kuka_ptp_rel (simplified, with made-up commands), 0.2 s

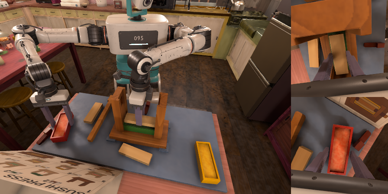R joints 116 72 -121 107 91 -75 31, 451 -384 42, 13 0 -99, 5 -100 1, 68. L joints 105 2 -100 65 107 -88 -46, 514 -24 111, 1 0 -100, -95 30 -1, 42. Torso joints 256. Base. Camera 907 -54 582, -74 9 -67, 11 99 2

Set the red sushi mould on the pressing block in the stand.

R: PTP_REL {A1 0.12, A2 -0.04, A3 -0.36, A4 -0.01, A5 -0.01, A6 0.26, A7 -0.01}
R: GRIP(45.9)
L: PTP_REL {A1 -1.26, A2 0.09, A3 -0.42, A4 0.54, A5 -0.96, A6 1.09, A7 0.38}
L: GRIP(30.7)
SET_torso({t1 1.0})
